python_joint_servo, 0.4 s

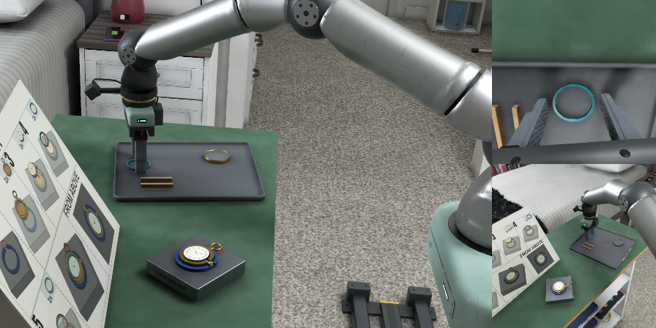R joints 25 62 2 56 -3 62 -38, 672 -274 18, 0 0 -100, 27 -96 0, 59. Torso joints 445. Base. Camera 441 1099 708, 1 -90 -45, -100 -5 6
arm.servo_j([0.428, 1.087, 0.043, 0.978, -0.044, 1.077, -0.660])
arm.gripper.move(0.059)
torso.move(0.445)
base.move(0.000, 0.000, 0.000)

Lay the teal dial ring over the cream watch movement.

arm.servo_j([0.427, 1.087, 0.043, 0.978, -0.044, 1.078, -0.659])
arm.gripper.move(0.041)
